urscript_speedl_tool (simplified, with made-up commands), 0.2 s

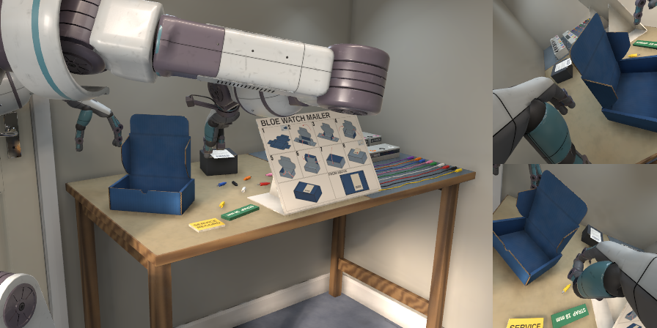R -80 383 1432, 0 100 -1, -16 1 99, 0, tips 44 96 117, 40 136 150, 7 50 80. L -465 387 1640, 0 100 -1, -82 0 -58, 104, tips 22 4 153, 30 -123 155, 6 -119 154. Base. Camera 557, 0 26 96, 100 -1 0

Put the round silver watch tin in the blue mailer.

right: speedl(in_tool([0.000, 0.000, 0.000, 0.00, 0.00, 0.00]), a=5)
right: rq_move(255)
right: set_thumb([0.000, 0.000, 0.000])
right: set_index([0.000, 0.000, 0.000])
right: set_middle([0.000, 0.000, 0.000])
left: speedl(in_tool([-0.038, -0.110, 0.013, 0.01, -0.01, -0.67]), a=5)
left: rq_move(62)
left: set_thumb([0.001, -0.015, 0.000])
left: set_index([0.000, 0.038, 0.002])
left: set_middle([0.000, 0.005, -0.001])
set_base([0.000, 0.000, 0.00])
